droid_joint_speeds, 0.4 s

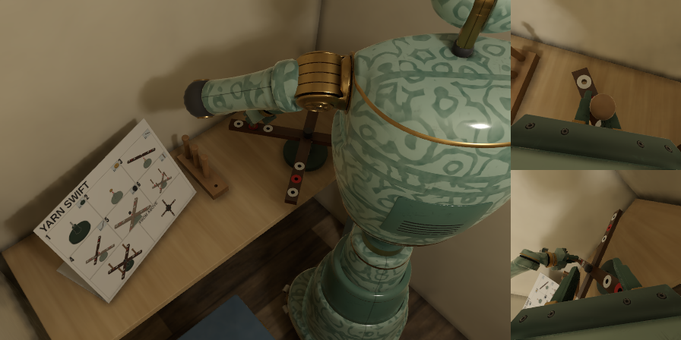R joints 0 22 -55 96 -122 0 -2, 318 45 166, 57 79 -23, 49 -55 -68, 62. L joints 29 60 -73 105 37 -83 -44, 371 400 125, 39 38 -84, 71 -70 2, 17. Torso joints 524. Base. Camera -690 325 1261, 60 4 -80, 7 -100 0

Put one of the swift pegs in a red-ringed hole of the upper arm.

[0.01, 0.00, -0.01, -0.01, 0.00, -0.01, 0.00, 0.44, 0.06, -0.03, -0.10, -0.08, -0.04, 0.06, 0.03, 1.00, 0.001, 0.000, 0.000, 0.000]
